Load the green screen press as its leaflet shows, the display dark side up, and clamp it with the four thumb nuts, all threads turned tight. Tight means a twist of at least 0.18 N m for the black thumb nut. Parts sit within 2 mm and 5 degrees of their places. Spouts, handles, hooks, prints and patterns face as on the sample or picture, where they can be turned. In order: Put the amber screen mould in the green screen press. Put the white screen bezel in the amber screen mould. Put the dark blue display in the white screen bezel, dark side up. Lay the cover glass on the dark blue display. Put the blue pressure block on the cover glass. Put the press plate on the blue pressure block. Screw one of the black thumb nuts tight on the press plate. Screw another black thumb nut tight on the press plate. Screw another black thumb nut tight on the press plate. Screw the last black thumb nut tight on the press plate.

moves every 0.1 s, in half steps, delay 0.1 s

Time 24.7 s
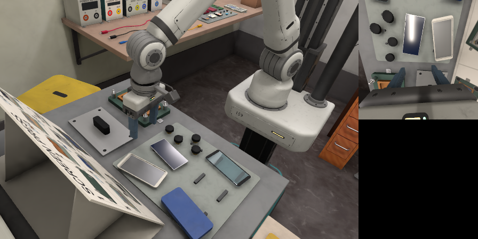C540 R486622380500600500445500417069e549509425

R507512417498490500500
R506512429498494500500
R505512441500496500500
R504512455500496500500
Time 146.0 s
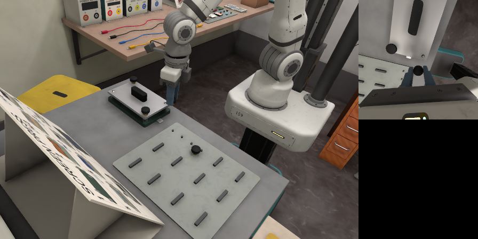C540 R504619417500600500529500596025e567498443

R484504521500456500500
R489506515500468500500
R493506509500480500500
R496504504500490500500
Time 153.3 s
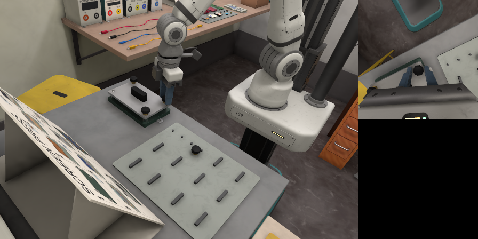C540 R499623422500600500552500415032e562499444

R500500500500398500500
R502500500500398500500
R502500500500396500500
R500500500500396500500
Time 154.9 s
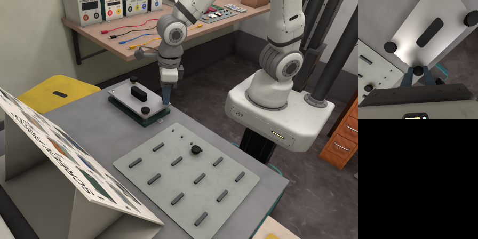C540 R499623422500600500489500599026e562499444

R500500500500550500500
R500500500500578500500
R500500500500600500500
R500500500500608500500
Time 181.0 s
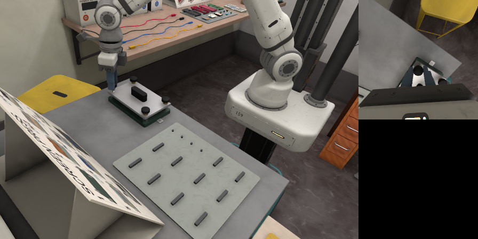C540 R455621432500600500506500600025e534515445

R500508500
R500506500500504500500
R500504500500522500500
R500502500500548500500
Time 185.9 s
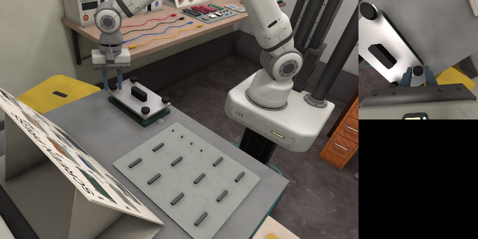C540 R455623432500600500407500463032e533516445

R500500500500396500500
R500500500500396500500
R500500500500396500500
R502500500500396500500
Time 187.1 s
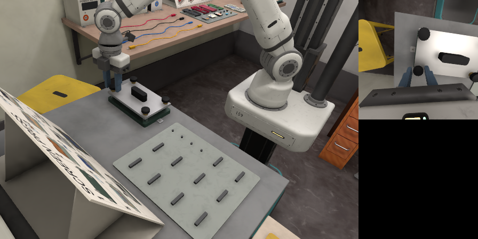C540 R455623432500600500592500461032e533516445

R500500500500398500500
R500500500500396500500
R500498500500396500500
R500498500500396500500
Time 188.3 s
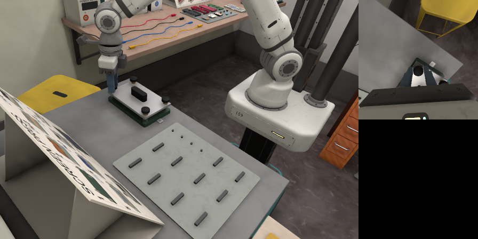C540 R455624432500600500506500600026e533516445

R500498500500548500500
R500500500500576500500
R500500500500600500500
R500500500500608500500
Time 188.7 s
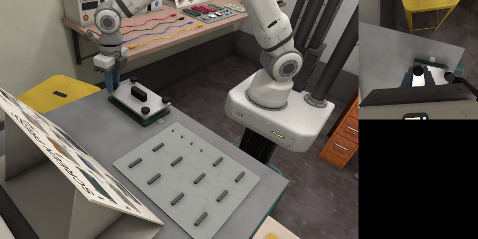C540 R455624432500600500549500587025e533516445

R500500500500610500500
R500500500500610500500
R500500500500610500500
R500500500500610500500
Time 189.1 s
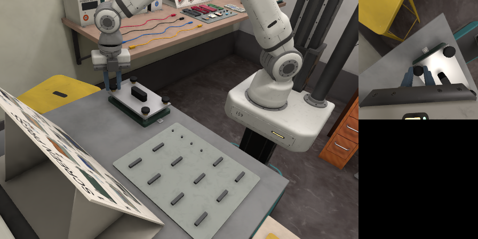C540 R455624432501600500597499523025e532516445

R500500500500610500500
R500500500500610500500
R500500500500610500500
R500500500500610500500
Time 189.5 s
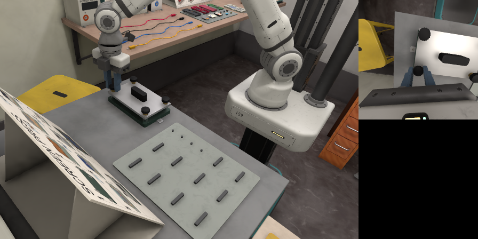C540 R455624432501600500583499444025e532516445

R500500500500610500500
R500500500500610500500
R500500500500610500500
R500500500500612500500
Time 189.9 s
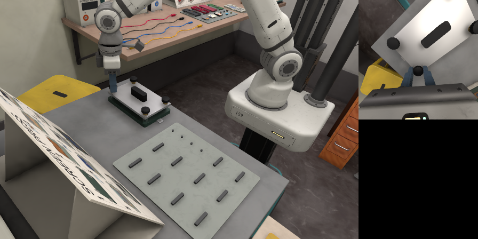C540 R455624432500600499514499401025e533516445

R500500500500612500500
R500500500500610500500
R500500500500610500500
R500500500500610500500
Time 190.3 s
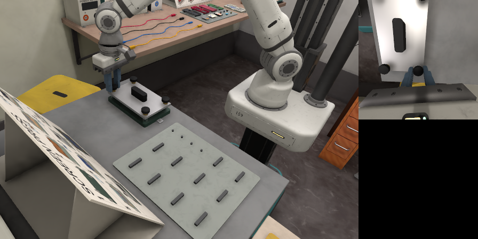C540 R455624432500600499436499423025e533516445

R500500500500610500500
R500500500500610500500
R500500500500610500500
R500500500500610500500
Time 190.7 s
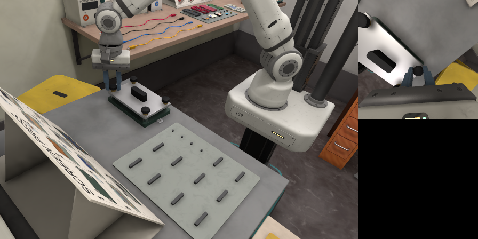C540 R455624432500600500400500496025e533516445

R500500500500610500500
R500500500500610500500
R500500500500606500500
R500500500500588500500
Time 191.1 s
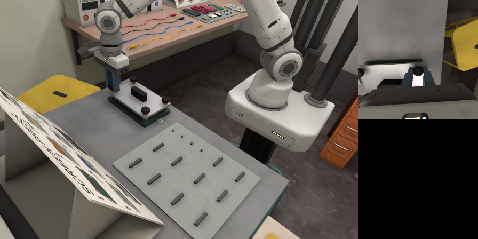C540 R455624432500600500429500571025e533516445

R500500500500564500500
R500500500500534500500
hold
hold
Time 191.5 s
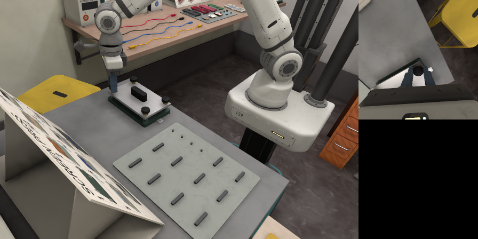C540 R455624432500600500462500593025e533516445

R500500500500502500510
R500500500500500500507
R500500500500480500500
R500500500500456500500
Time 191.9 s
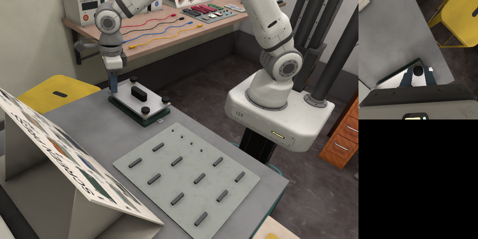C540 R455624432500600500461500592032e533516445

R500498500500428500500
R500498500500408500500
R500500500500398500500
R500500502500396500500
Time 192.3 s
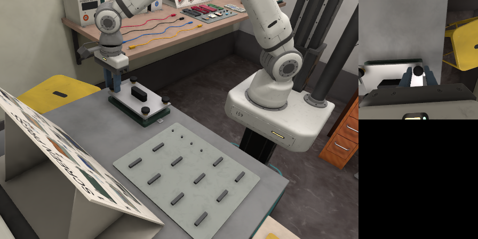C540 R455624432500600500417500556032e533516445

R500500502500396500500
R500500500500398500500
R500500500500398500500
R500500500500396500500
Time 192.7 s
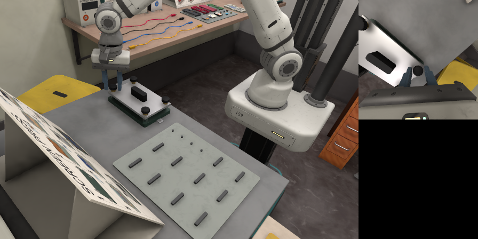C540 R455624432499600500402499481032e533516445

R502498500500396500500
R502498500500396500500
R500500500500396500500
R500500500502398500500
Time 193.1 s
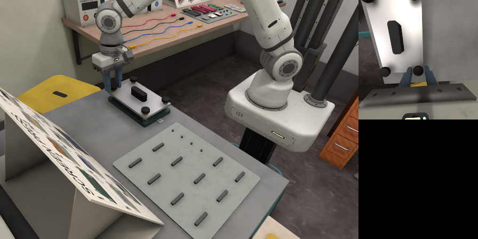C540 R455624432499600499444499417032e533515445

R500500500502398500500
R500500500500396500500
R500500500500396498500
R500500500500396500500
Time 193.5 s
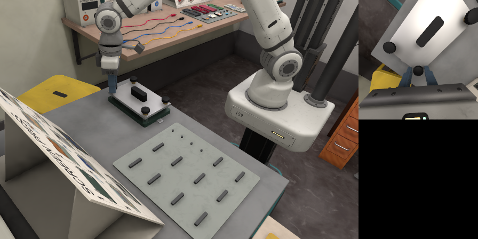C540 R455624433500600499519500402032e533516445

R500500500500396500500
R500498500500398500500
R500498500500398500500
R500500500500396500500
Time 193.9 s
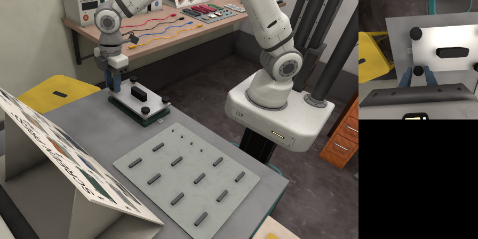C540 R455624432500600499582499443032e532516445

R500500500500396500500
R500500500500396500500
R500500500500396500500
R500500500500398502500
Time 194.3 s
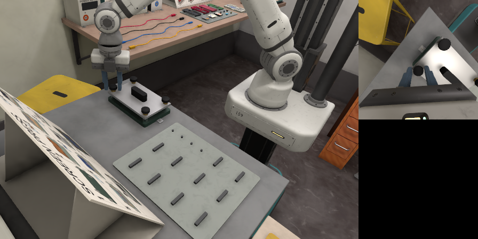C540 R455624432501600500598499518032e532516445

R500500500500398502500
R500498500500396500500
R500498500500396500500
R500500500500400500500
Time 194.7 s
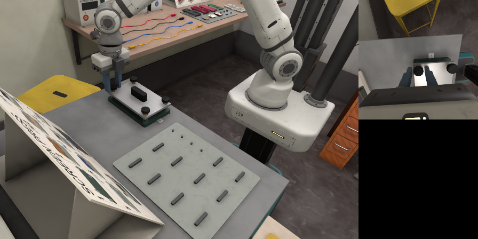C540 R455624432500600500557500582032e533516445

R500500500500418500500
R500500500500442500486
R500500502500470500500
R500498502500498500500
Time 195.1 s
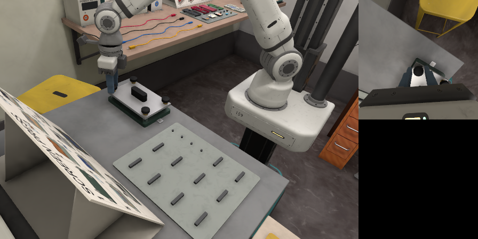C540 R455624432500600500506500600032e533516445

R500500500500526500500
R500500500500548500500
R500500500500576500500
R500500500500600500500
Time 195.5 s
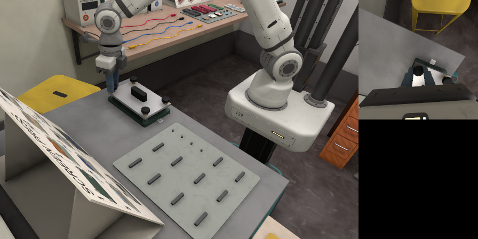C540 R455624432500600500531500595025e533516445

R500500500500608500500
R500500500500610500500
R500500500500610500500
R500500500500610500500
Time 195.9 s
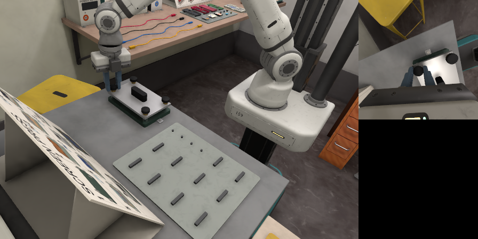C540 R455624433500600500590500543025e532516445

R500500500500610500500
R500500500500610500500
R500500500500610500500
R500500500500610500500
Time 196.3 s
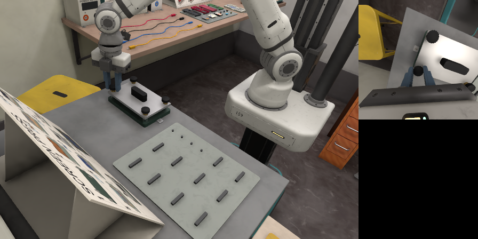C540 R455624433500600500592500462025e532516445

R500500500500610500500
R498500500500610500500
R498500500500610500500
R498500500500612500500
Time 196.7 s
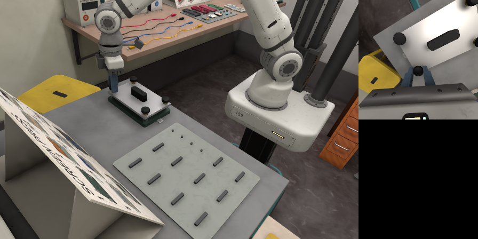C540 R455624432500600500534500406025e532516445

R498500500500612500500
R498500500500610500500
R498500500500610500500
R498500500500610500500
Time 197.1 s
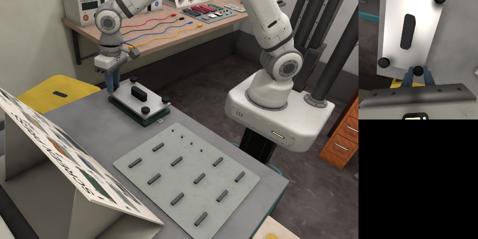C540 R455624432500600500453500412025e532516445

R498500500500610500500
R498500502500610500500
R498500502500610500500
R500500502500610500500
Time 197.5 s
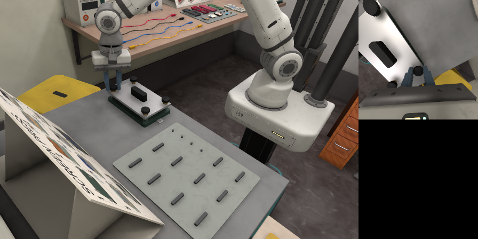C540 R455624432500600500403500475025e533516445

R500500502500610500500
R500500502500610500500
R500500502500610500500
R500500502500606500500
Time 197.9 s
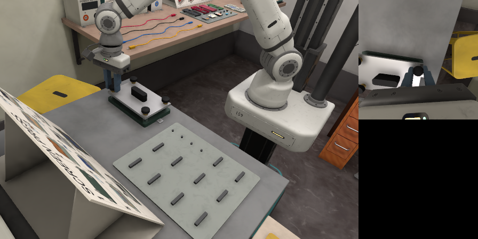C540 R455624432500600500416500555025e533516445

R500500502500588500500
R500500502500564500500
R500500500500534500500
hold
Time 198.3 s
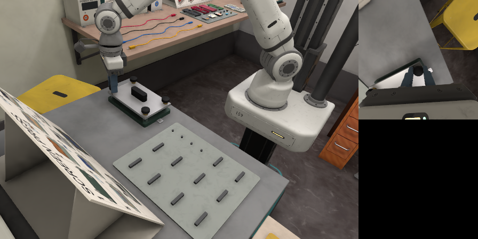C540 R455624432500600500461500592025e532516445

hold
R500500500500502500510
R500500500500500500507
R500500500500480500500
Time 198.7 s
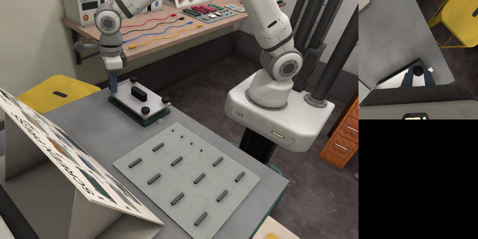C540 R455624432500600500463500593025e532516445

R500500500500456500500
R500500500500428500500
R500500500500406500500
R500498500500398500500
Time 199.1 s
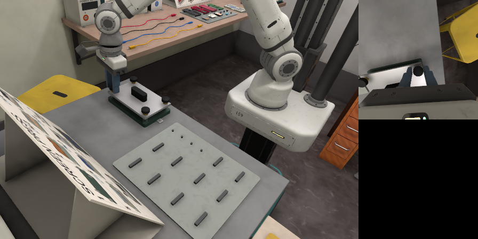C540 R455624432500600500429500570032e532516445

R502498502500396500500
R500500502500396500500
R500500500500396500500
R500500498500396500500
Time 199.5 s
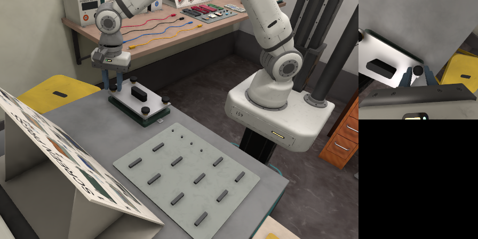C540 R455624433500600500400500499032e533516445

R500498500500396500500
R500500500500396500500
R500500500500396500500
R502500500500396500500
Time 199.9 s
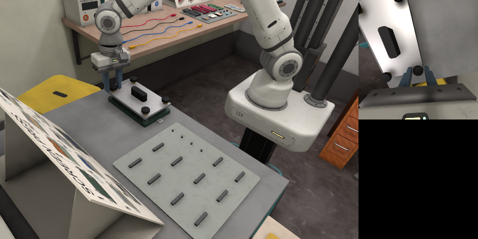C540 R455624432500600499430499429032e533516445

R500500500500398500500
R500500500500398500500
R500500500500396500500
R500498500500396500500
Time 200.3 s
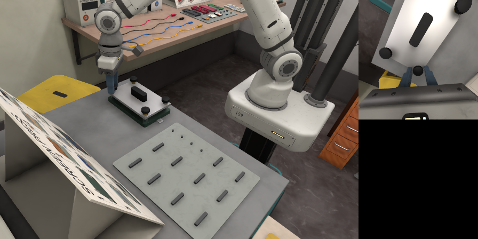C540 R455624432500600499500499400032e532516445

R500498502502396500500
R500500500502396500500
R500500500500396500500
R500500500500396500500
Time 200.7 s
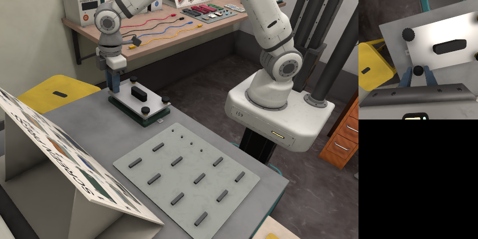C540 R455624432500600500571500430032e532516445

R500500500500396500500
R500500500500396500500
R500500500500400500500
R500498500500418500500
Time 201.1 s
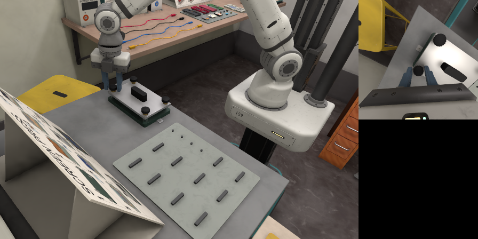C540 R455624432500600500600500500032e532516445

R500498500500442500486
R500500500500470500500
R500500500500496500500
R500500500500524500500
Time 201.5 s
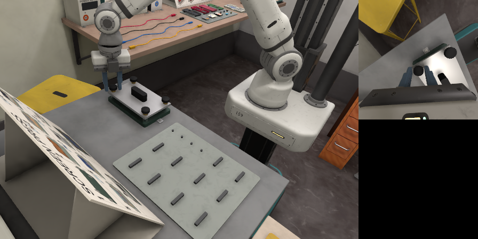C540 R455624432500600500593500536028e532516445

R500500500500546500500
R500500500500572500500
R500500500500592502500
R500500500500602502504
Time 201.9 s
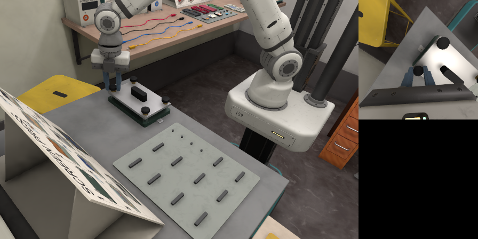C540 R455624432501600500600499494025e532516445

R500500500500604500500
R500500500500604500500
R500500500500602502500
R500500500500602502500
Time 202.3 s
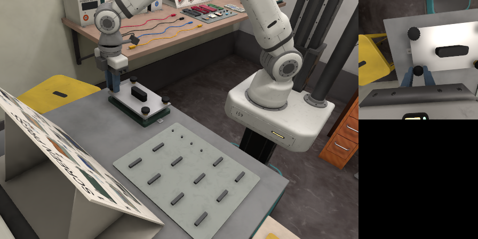C540 R455624432501600500567499426025e532516445

R500500500500604500500
R500500500500604500500
R500500500500602500500
R500500500500602500500
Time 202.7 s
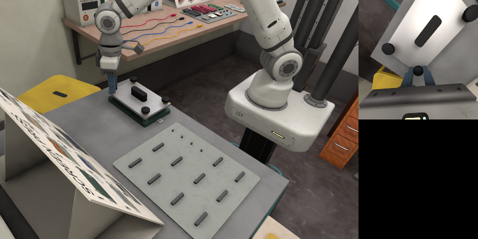C540 R455624432500600499495499400025e532516445

R500500500500604500500
R500500500500604500500
R500500500500602500500
R500500500500602500500
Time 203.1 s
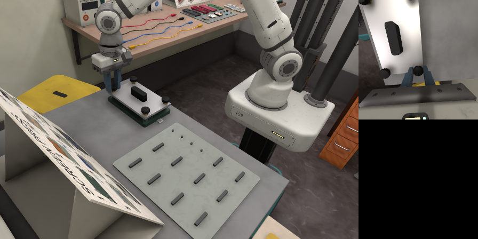C540 R455624432500600499426499432025e532516445

R500500500500604500500
R500500500500604500500
R500500500500604500500
R500500500500604500500
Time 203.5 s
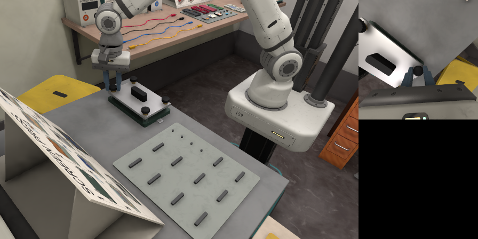C540 R455624432500600500400500504025e533516445

R500500500500602500500
R500500500500604500500
R500500500500488500500
hold
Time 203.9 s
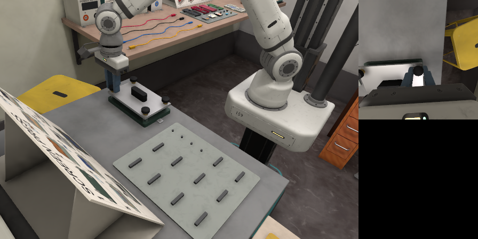C540 R455624432500600500423500564025e533516445

hold
hold
hold
R500500500500510500490
R500500500500520500500
